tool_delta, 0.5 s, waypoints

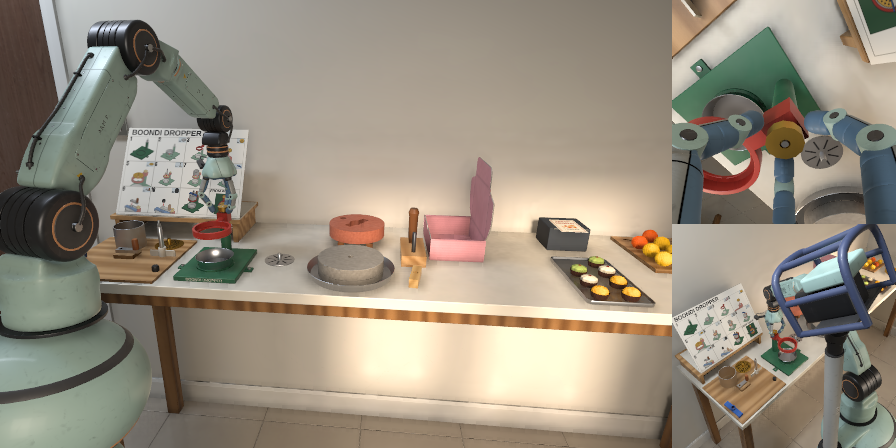R -330 370 1228, 0 100 0, 94 0 35, 39, tips 0 -27 147, 23 14 147, -24 14 147. Base. Camera 525, 0 33 95, 100 0 0

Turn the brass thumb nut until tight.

R500500500500500372499t500500500i500500500m500500500 B500500500
